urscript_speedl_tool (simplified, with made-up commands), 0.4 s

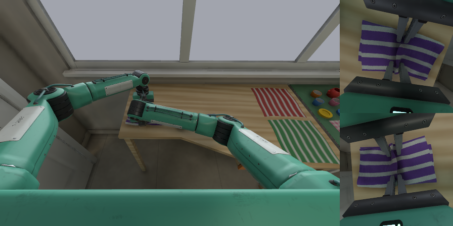R -142 639 436, -2 93 36, 100 -1 9, 8. L -145 640 515, 2 97 -23, -100 0 -8, 18. Base. Head 0 52. Camera 1396, 0 79 61, 100 0 0

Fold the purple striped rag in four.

right: speedl(in_tool([0.000, 0.000, 0.000, 0.00, 0.00, 0.00]), a=5)
right: rq_move(236)
left: speedl(in_tool([0.003, 0.000, 0.002, 0.00, 0.01, 0.00]), a=5)
left: rq_move(230)
set_base([0.000, 0.000, 0.000])
set_head([0.00, 0.00])
